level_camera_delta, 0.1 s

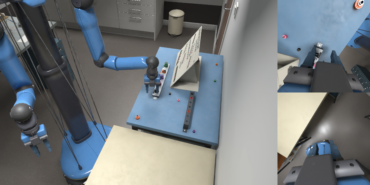R -469 839 480, 12 97 -22, -88 0 -47, 40. L 46 932 943, 0 100 1, -100 0 9, 52. Base. Camera 1067, -3 71 71, 100 4 0

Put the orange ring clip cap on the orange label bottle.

R500500500 L471508457499473500500 B500500500
